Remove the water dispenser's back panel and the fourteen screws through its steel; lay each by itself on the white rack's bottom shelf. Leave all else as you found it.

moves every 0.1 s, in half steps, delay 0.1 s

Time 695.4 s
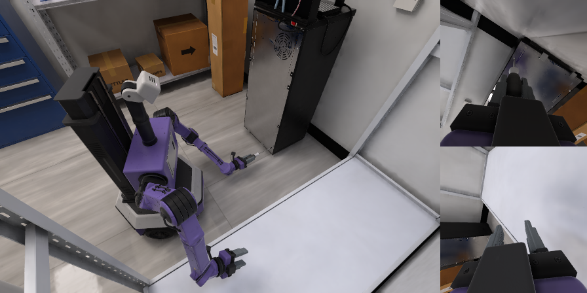C549 R520752310579550536483574435047e465646320 L550799484586505551452543577030e442759500

L506498505375494427500e498500499
L502498501413496450500
L498498499460498476500
L497498500502502501500
L498498499530502517500
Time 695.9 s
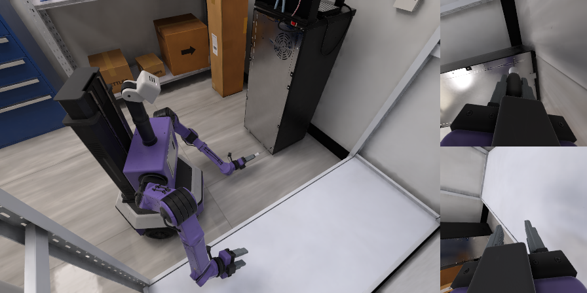C549 R520752310579550536483574435047e465646320 L550799484586505551475591533030e441759500

L500498500560504536500
L500498500587506550500e500500500
L500500500606506562500
L498500499615508566500
L500500500620508569500e502500501
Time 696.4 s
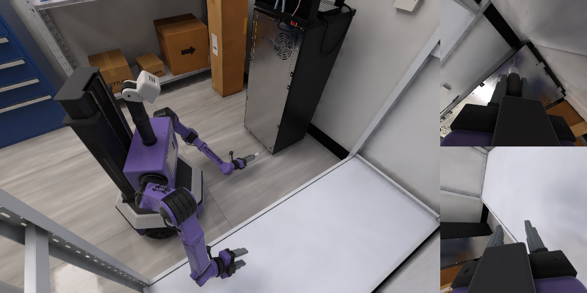C549 R520752310579550536483574435047e465646320 L549799484586505551455555571030e441759500

L502498501620508569500
L500498500620508569500e500502500
L500498500620508569500
L502500501622508570500e500500500
L500500500622508570500
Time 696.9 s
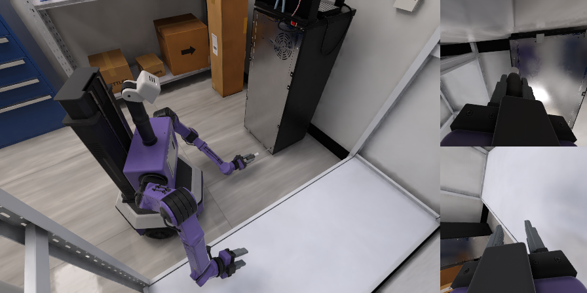C549 R520752310579550536483574435047e465646320 L549799484586506551454463581030e441759501

L500500500620508569500
L500498500620508569500e502498501
L500498500620508569500
L501498498620508569500
L501498498620508569500e503500500
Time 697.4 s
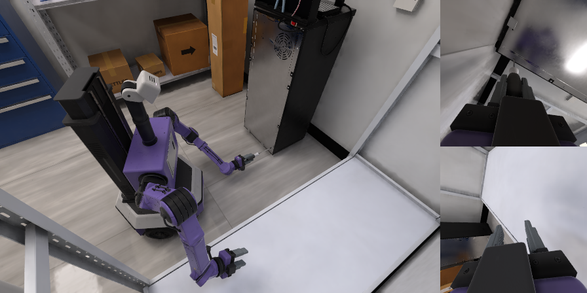C549 R520752310579550536483574435047e465646320 L549799484586506551493403523030e442758501

L500500500622508570500
L500500500622508570500
L502500501622508570500e502498501
L502498501619508571500
L500498500619506571500
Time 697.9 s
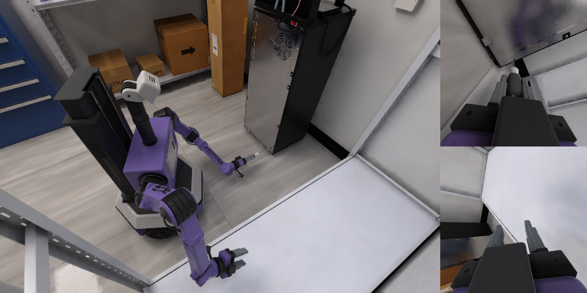C549 R520752310579550536483574435047e465646320 L549799484586505551537425445030e443758501

L500498500619506571500e502500501
L500500500622508570500
L500500500622508570500
L502500501617508567500e502498501
L505498504595506556500
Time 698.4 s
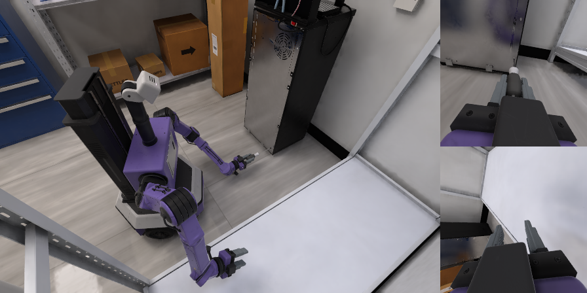C549 R520752310579550536483574435047e465646320 L549799484586505551551512415030e443758502

L506498505568504539500
L508498503540502524500
hold
hold
hold
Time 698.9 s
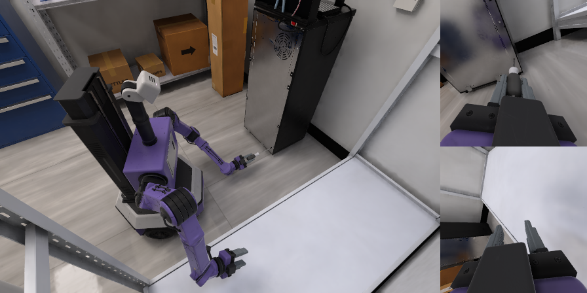C549 R520752310579550536483574435047e465646320 L550799484585505552541553426030e444757501

hold
hold
L505500504460498476500
L506500505421496453500e498502499
L506500505387494434500e497502498
L506500505375494427500e496502499
